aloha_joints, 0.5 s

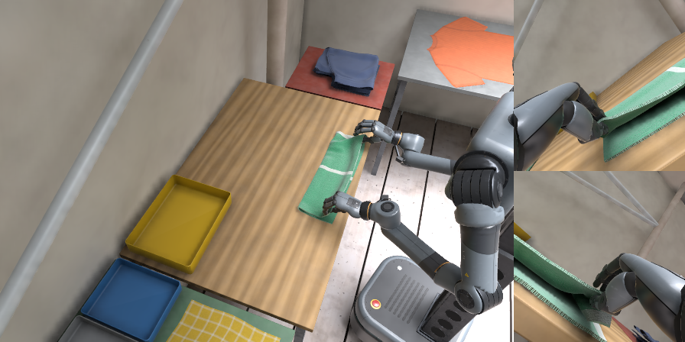R joints -18 2 -7 89 -37 28 31, 538 -182 54, 81 23 -54, 49 22 84, 16, tips 17 31 124, 25 63 125, 6 63 125, -14 63 121. L joints -33 23 -28 114 -74 -36 90, 429 214 55, 55 13 -83, -80 -19 -56, 1, tips 17 -32 124, 24 -49 124, 6 -50 126, -13 -48 121. Torso joints 711. Base. Camera 77 1040 1234, 42 -51 -75, -77 -64 0
[-0.580, 0.404, -0.481, 1.998, -1.284, -0.633, 1.579, 0.01, 0.017, -0.032, 0.124, 0.024, -0.049, 0.124, 0.006, -0.050, 0.126, -0.013, -0.048, 0.121, -0.311, 0.029, -0.122, 1.556, -0.648, 0.487, 0.548, 0.16, 0.017, 0.031, 0.124, 0.025, 0.063, 0.125, 0.006, 0.063, 0.125, -0.014, 0.063, 0.121, 0.711, 0.000, 0.000, 0.000]

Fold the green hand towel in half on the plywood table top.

[-0.580, 0.404, -0.481, 1.998, -1.285, -0.633, 1.579, 0.00, 0.020, -0.061, 0.112, 0.023, -0.033, 0.117, 0.006, -0.040, 0.120, -0.013, -0.048, 0.121, -0.302, 0.039, -0.116, 1.548, -0.643, 0.488, 0.554, 0.16, 0.017, 0.030, 0.124, 0.025, 0.064, 0.124, 0.006, 0.063, 0.125, -0.014, 0.063, 0.121, 0.711, 0.000, 0.000, 0.000]
